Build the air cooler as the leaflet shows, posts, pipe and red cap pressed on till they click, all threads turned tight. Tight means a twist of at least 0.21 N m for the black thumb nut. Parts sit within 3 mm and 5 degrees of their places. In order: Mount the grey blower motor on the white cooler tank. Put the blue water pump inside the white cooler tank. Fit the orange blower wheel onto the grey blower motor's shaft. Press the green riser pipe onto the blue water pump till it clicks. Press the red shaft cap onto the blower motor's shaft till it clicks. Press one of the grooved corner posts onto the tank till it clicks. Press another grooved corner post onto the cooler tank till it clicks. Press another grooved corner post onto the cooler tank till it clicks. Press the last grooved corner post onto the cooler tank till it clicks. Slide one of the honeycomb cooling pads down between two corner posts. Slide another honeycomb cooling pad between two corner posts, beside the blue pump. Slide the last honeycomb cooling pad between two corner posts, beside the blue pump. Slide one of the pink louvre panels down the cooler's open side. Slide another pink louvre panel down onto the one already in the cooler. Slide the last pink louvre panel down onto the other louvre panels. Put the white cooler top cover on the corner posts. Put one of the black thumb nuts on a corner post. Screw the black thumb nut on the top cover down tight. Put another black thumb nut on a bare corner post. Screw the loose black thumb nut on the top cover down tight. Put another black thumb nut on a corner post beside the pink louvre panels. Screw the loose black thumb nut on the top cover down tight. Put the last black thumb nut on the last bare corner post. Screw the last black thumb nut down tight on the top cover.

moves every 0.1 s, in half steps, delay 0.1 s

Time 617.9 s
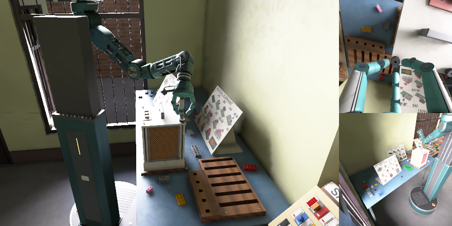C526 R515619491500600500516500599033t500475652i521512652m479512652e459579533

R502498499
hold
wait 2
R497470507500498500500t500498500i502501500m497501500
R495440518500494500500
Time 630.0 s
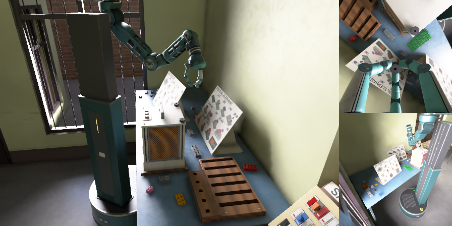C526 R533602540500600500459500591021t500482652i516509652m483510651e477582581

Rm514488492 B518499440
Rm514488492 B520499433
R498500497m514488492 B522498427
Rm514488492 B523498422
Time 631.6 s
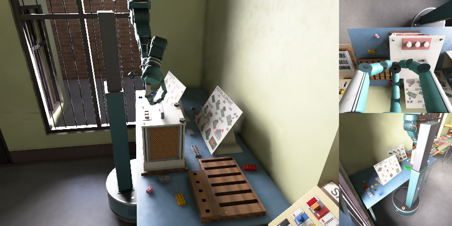C526 R479602487500600500543500590021t500482652i516509652m483510651e473582556

R500498500t499511495m514488491 B511499461
Rt499511495m514488491 B509499469
R501500502t499511495i487493493m514488491 B506499479
Rt499511495m514488491 B503499489
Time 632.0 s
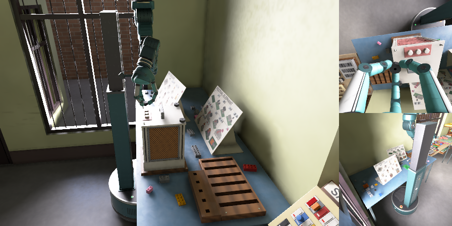C526 R472602485500600500551500586021t500482652i516509652m483510651e472582554

R503500501t499511495m514488491
Rt499511495m514488491
Rt499511495m514488491
Rt499511495m514488491
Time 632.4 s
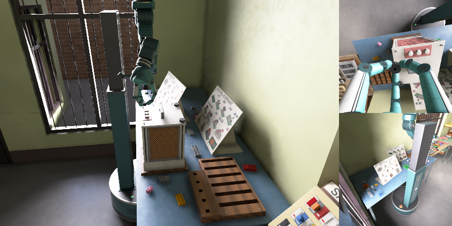C526 R471602485500600500551500586021t500482652i516509652m483510651e472582554

Rt499511495m514487491
Rt499511495m514487491
Rt499511495m514487491
Rt499511495m514487491
Rt499511495m514487491
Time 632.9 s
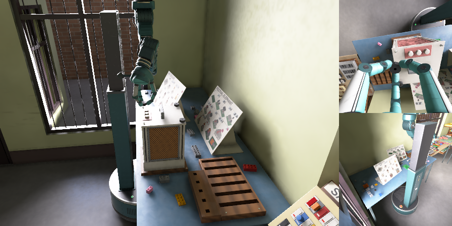C526 R471602485500600500551500586021t500482652i516509652m483510651e472582554

Rt499511495i488493493m514487491
R500504500t499511495m514487491 B500500500
R500522500t499511495m514487491
R501542502t499511495m514487491
R499554503t499511495i488493494m514487491
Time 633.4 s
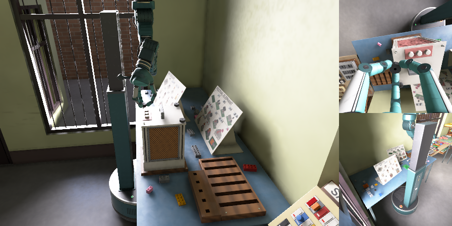C526 R471606485500600500551500586021t500482652i516509651m483510651e472583555

R498558501t499511495m514487491
R500552500t499511495m514487491
R500540500t499511495m514487491
R501522502t499511495m514487491
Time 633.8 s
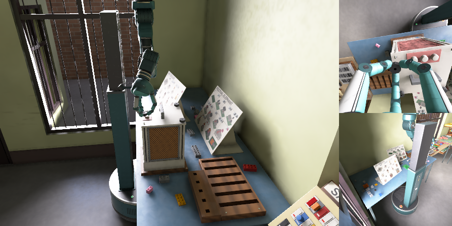C526 R471617485500600500551500586021t500482652i516509652m483510651e471587559

Rt499511495m514487491
Rt499511495m514487491
R500498500t499511495m514487491
Rt499511495m514487491
Rt499511495m514487491
Rt499511495m514487491
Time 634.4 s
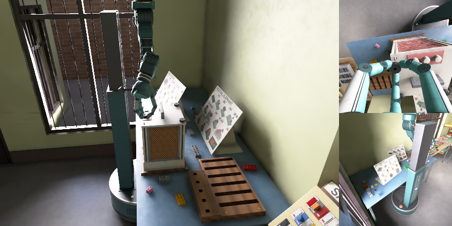C526 R471618485500600500551500586021t500482652i516509652m483510651e471587560

Rt499511495m514487491
Rt499511495m514487491
Rt499511495m514487491
R500502500t499511495m514487491
R497512499t499511495i489493494m514487491
R497522499t499511495i489493494m514487491
R498524501t499511495i489493494m514487491
R498520501t499511495i489493494m514487491
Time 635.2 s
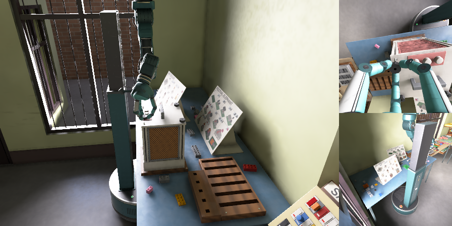C526 R471621485500600500551500586021t500482652i516509652m483510651e471588561

R500514500t499511495i489493494m514487491
R500510500t499511495i489493494m514487491
R501508502t499511495i489493494m514487491
R500508500t499511495i489493494m514487491
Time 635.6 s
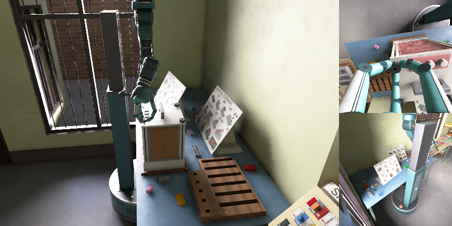C526 R471624485500600500551500586021t500482652i516509652m483510651e471589561

R500510500m513487491
R500512500t499511495m513487492
Rt499511495i489493495m513487492
Rt499511495m513487492
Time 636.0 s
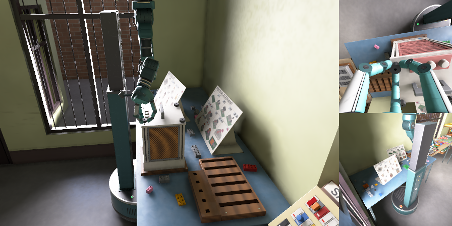C526 R471624485500600499551500586021t500482651i516509651m483510651e471589561

Rt499511495m513487492
Rt499511495m513487492
R499508503t499511495m513487492
R499500503t499511495m513487492
R499496503t499511495m513487492
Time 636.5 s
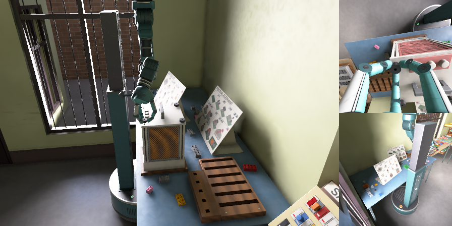C526 R471624485500600500551500586021t500482651i516509651m483510651e471589561

Rt499511495m513487492
R500500500t499509496i491495496m512488493
R500504500t499507497i494496497m509490494
R500508500t499507497m510489494
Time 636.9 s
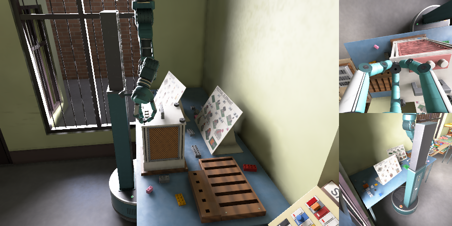C526 R471624485500600500551500586021t500482651i516509652m483510651e471589561

R498512501t499507497m510489494
R498514501t499509496i492495496m512488493
Rt499510496i490494496m513487492
Rt499511495i489493495m515486491
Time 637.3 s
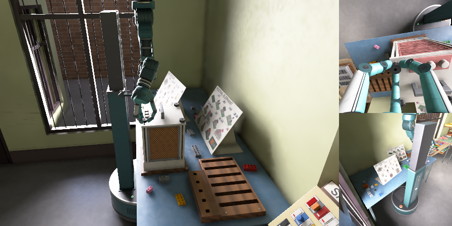C526 R471624485500600499551501586021t500482651i516509651m482510651e470589562

Rt499511495m514487491
Rt499511495m513487491
R501508502t499510496m513487492
R501496502t499510496m513487492
R500480500t499510496m513487492
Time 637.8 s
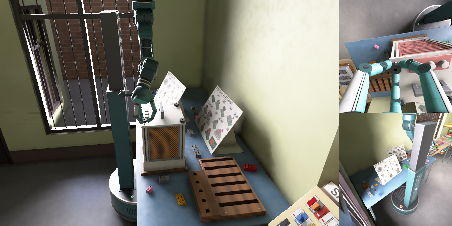C526 R471624485500600499551500586021t500482651i516509651m482510651e471589562

R500470500t499511495m514486491
R498468501t499507497i494497498m510489494
R498482501m510490494
R500492500t499507497m510489494
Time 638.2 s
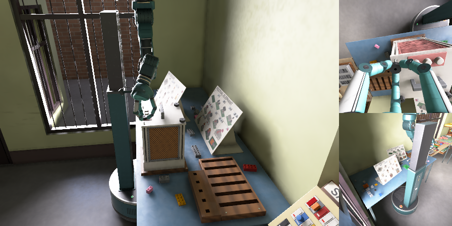C526 R470619485500600500551500586022t500482652i517510652m483510651e471588560

Rt499507497i493496497m510489494
Rt499507497m510489494
Rt499508497m510489494
Rm510489494
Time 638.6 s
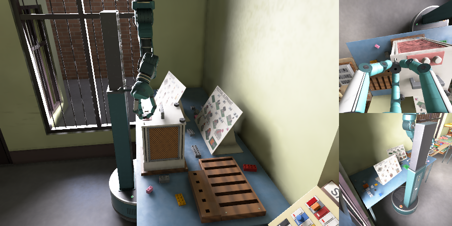C526 R470619485500600500551500586022t500482652i517510652m483510651e471588560

Rt499508496m510490494
Rt499508496m510490494
R500502500t499508496m510490494
R500512500m510490494
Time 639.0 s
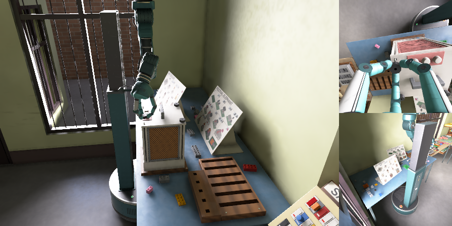C526 R470619485500600500551500586022t500482651i517510652m482510651e471588560

R500520500m510490494
R500522500t499507497i493496496m510490494
R500518500t499507497m510490494
R501514502t499507497m510490495
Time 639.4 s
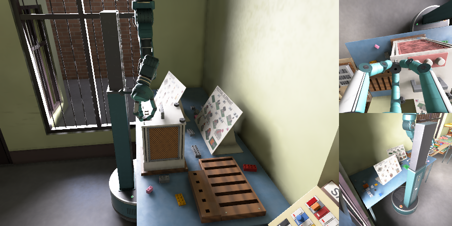C526 R471622485500600500551500586022t500482651i516509652m482510651e471589561

R503510501t499507497i493496497m510490495
R501506502t499507497m510490494
R499504503t499507497m510489494
R497504502t499507497m510489494
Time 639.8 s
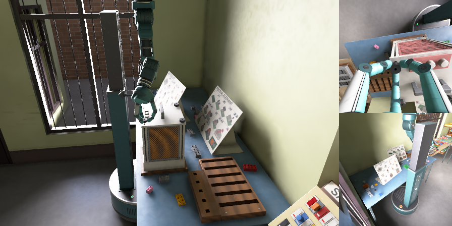C526 R471624485500600500551500586022t500482652i516509652m482510651e471589562

R496504501t499508496i492496496m511489493
R494504499t499509496i490495496m512488493
R498504497t499510495i489494494m514487491
Rt499511495i488493494m514487491
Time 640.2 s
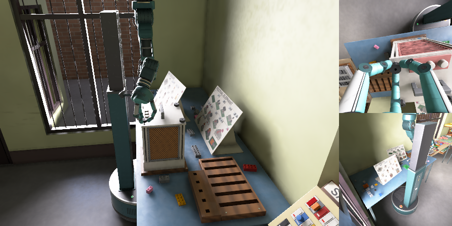C526 R470624485500600500551500586021t500482651i516509652m482510651e470589561

R503504498t499511495m514487491
R504504499t499510495m514487491
R506502501t499510495m514487491
R505504504t499510495m514487491
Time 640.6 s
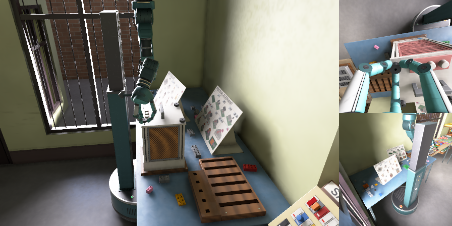C526 R470624485500600500551500586021t500482651i516509651m483510651e471589561

R503504505t499511495m514487491
R501506502t499511495m514487491
R502508499t499510496m514487491
R502510499t499510496m513487492
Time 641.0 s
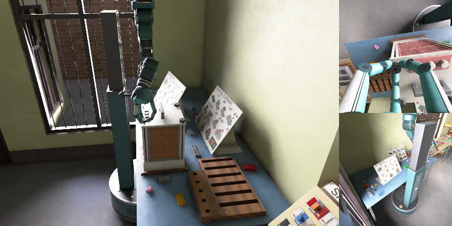C526 R470624485500600500551500586021t500482651i516509651m483510651e470589562

Rt499511495i488494494m514487491
R503504501t499511495m514487491
Rt499511495m514487491
Rt499511495m514487491
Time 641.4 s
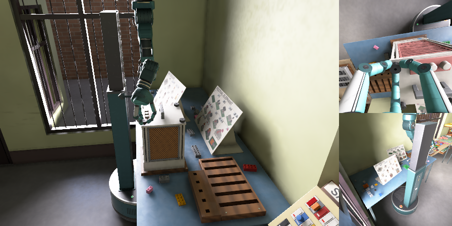C526 R470626485500600500551500586021t500482651i516509651m483510651e470590562

Rt499511495m514487491
Rt499511495m514487491
R503502501t499511495m514487491
R503504501500504500500t499511495m514487491
R504502502500516500500t499511495m514487491
R504502502500528500500t499511495m513487492
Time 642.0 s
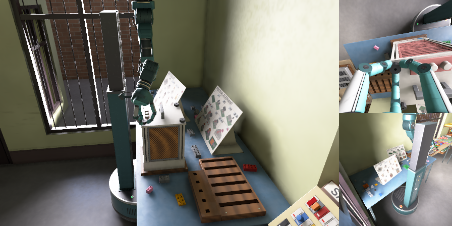C526 R470626485500600500555500583021t500482651i516509651m483510651e471589562

R503502501500536500500t499511495m514487491
R503502501500538500500t499511495m514487491
R503502501500538500500t499511495m513487492
R503502501500536500500t499511495m513487492
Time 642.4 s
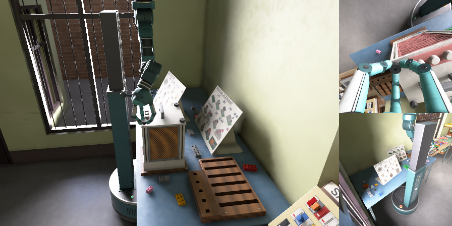C526 R470626485500600499575500567021t500482651i516509651m483510651e472587559

R503502501502536499500t499511495m514487492
R503502501502538499500t499511495m514487492
R503502501500538500500t499511495i489494495m513487492
R503502501501536502500t499511495m514487492
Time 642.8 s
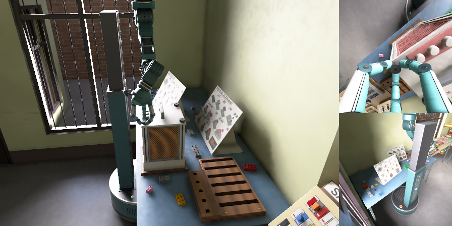C526 R470626485500600500589500545021t500482651i516509651m483510651e474584556

R503502501501536502500t499511495m514487492
R503502501500538500500t499511495m513487492
R503502501500538500500t499511495m513487492
R503502501500536500500t499511495m514487491
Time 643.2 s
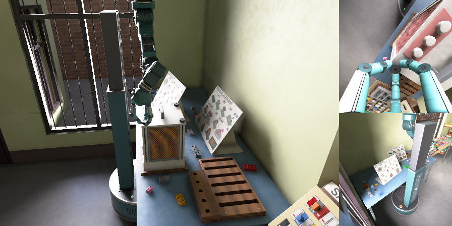C526 R470626485500600500598500520021t500482651i516509651m483510651e475579553

R503502501502536499500t499511495m513487492
R503502501502536499500t499511495m513487492
R501502502500536500500t499511495m514487491
R501502502500536500500t499511495m513487492
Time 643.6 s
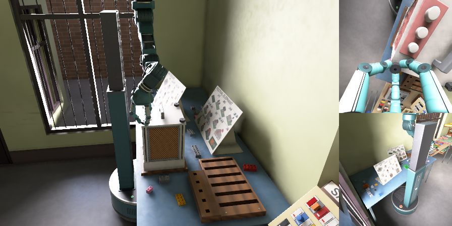C526 R470626485500600500600500495021t500482651i516509652m483510651e476574549

R501502502500538500500t499511495m513487492
R501502502500534500500t499511495m513487492
R501502502502520499500t499511495m513487492
Rt499511495m513487492
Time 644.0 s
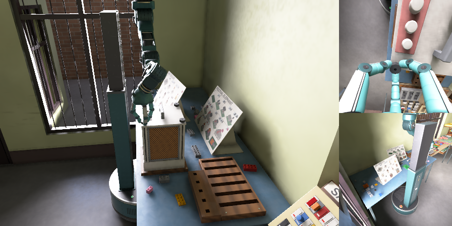C526 R470626485500600500596500473021t500482651i516509651m483510651e476570546

Rt499511495m513487492
R501502502500500500500t499511495m513487492
Rt499508497i492496497m509491495
R502498499t500502499i498499499m503497499
R502496499500498500500t500499500i501500500m499500500
R502496499500494500500t500499500i501501500
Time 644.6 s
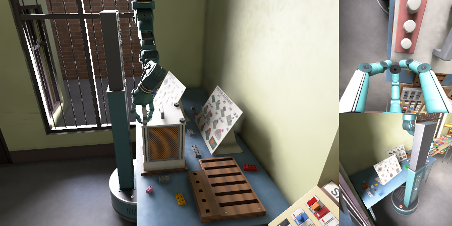C526 R470626485500600500596500472023t500481652i516509652m482511652e476569545

R502496499500492500500t500498500i501501500m499501500
R502498499500492500500t500498500i502501500m498501500
R500498500500486500500
R500500500500456500500t500499499m500500499
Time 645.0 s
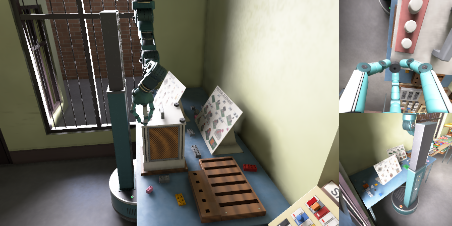C526 R471625485500600500597500477028t500478652i518511652m480512652e476570546

R500500500500424500500t500500499
R501500502500408500500
R501500502500406500500
R499500503500406500500
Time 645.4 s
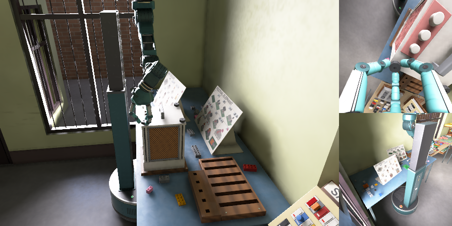C526 R471625485500600501596500529028t500477651i519511652m480511651e475582554

R498500501498406501500
R500500500500406500500t500501500
R500500500500406500500
R498500501500406500500
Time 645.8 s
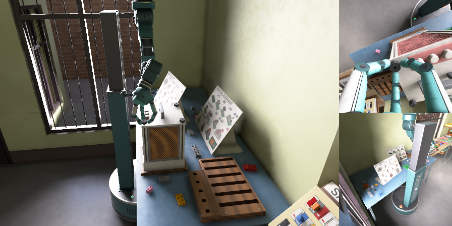C526 R471625485500600501556500583028t500477651i519511652m480511651e471589562

R498502501499414498500
R498500501499446498500
hold
hold
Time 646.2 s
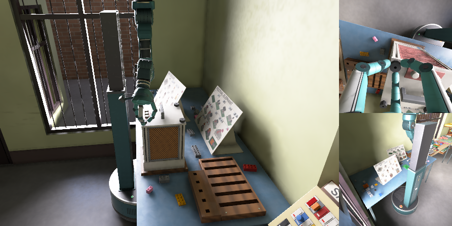C526 R471625485500600500511500599028t500477651i519511652m480511651e467592564

R503500501500500500500
R501500502t500498501i498499500m500500502
Rm501499502
R497500499500502500500
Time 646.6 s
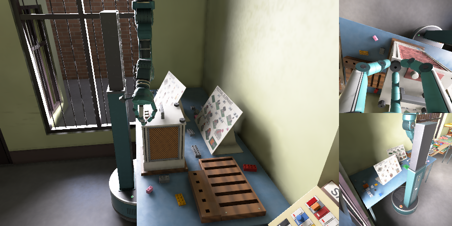C526 R471625485500600500510500599029t500477652i519511652m480511652e467592564

R497500499500506500500t500501500m501500500
R500500500500516500500t500507498i492496497m507496497
R501500502500546500500t500512495i486492493m513493493
R503500501500576500500t500513495i484491492m515491492
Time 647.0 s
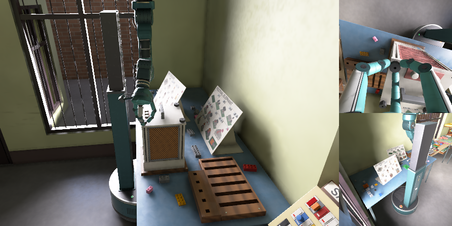C526 R470625485500600500519500598023t500479652i516509652m483510652e468591564

R502500499500592500500t500510496i487493493m512493493
R502498499500596500500t500510496i486492493m514492493
R502498499501596502500i486492492
R502498499501596502500
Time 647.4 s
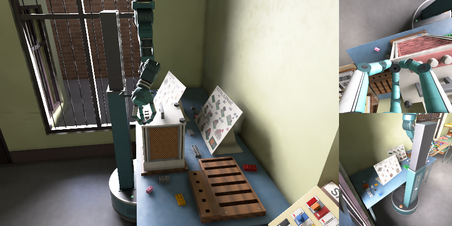C526 R470626485501600500574500567022t500480651i515509651m483510651e473586558

R502498499500596500500
R500498500500596500500
R500498500500596500500
R500498500501588502500
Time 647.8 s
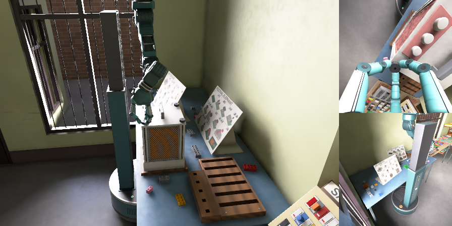C526 R471626485500600500600500505021t500480651i515509651m483510651e476575549

R498498501501554502500t500509496i488493493m512493493
R498498501500520500500t500508497i489494495m511494495
Rt500506498i491495496m509495496
hold
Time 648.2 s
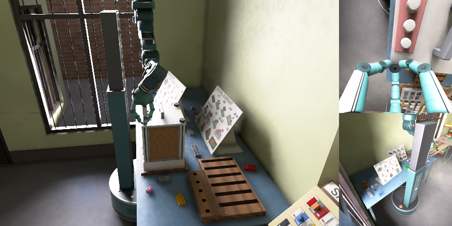C526 R471626485500600500596500473022t500480651i516509651m483510651e476569545

R498498501i490495495
Ri491495495
Rt500503499i495498498m504498498
Rt500499500i500500501m499500500
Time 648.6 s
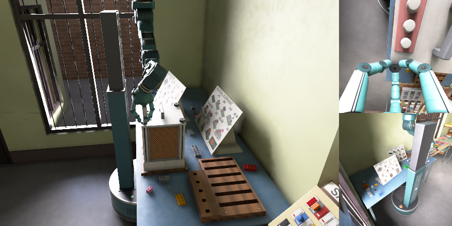C526 R471625485500600500596500473022t500480652i516509652m483510652e476569545

R500498500500498500500i501500500
R500500500500494500500t500498500i501501500m499501500
R500500500500470500500t500498500i502501499m498501500
R500500500500436500500t500498500
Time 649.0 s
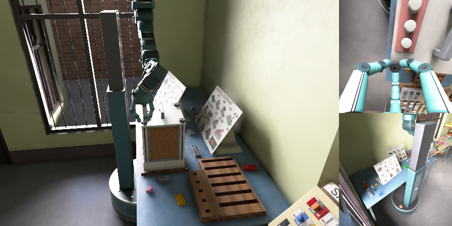C526 R470625485500600500598500481027t500477652i518510652m481511652e476571546

R501500502500412500500t500499500
R499500503500406500500t500499500i503502500m499501500
R499500503500404500500i503502501m499501500
R498500501500404500500t500499500
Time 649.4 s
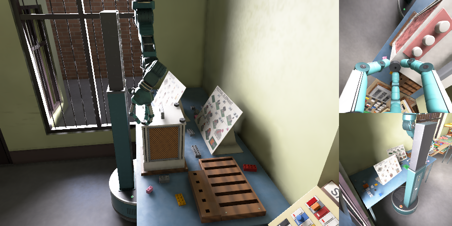C526 R471625485500600500590500544031t500476652i520512652m479512652e474583556

R498502501500404500500m499501500
R498502501500406500500
R500500500500406500500
R500498500500404500500
